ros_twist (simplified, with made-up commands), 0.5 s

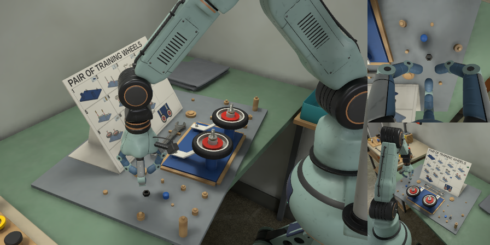R 400 242 74, 0 -1 -100, 49 87 -1, 28, tips 0 -22 132, 19 11 133, -19 11 132. Base. Camera 35 789 644, 35 -77 -53, -91 -42 0

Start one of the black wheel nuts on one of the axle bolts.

twist: {linear: {x: 0.001, y: 0.001, z: -0.019}, angular: {x: 0.00, y: 0.00, z: 0.00}}
gripper: {position: 0.028}
thumb: {thumb_x: 0.000, thumb_y: 0.000, thumb_z: 0.000}
index: {index_x: 0.000, index_y: 0.000, index_z: 0.000}
middle: {middle_x: 0.000, middle_y: 0.000, middle_z: 0.000}
cmd_vel: {linear: {x: 0.000, y: 0.000}, angular: {z: 0.000}}
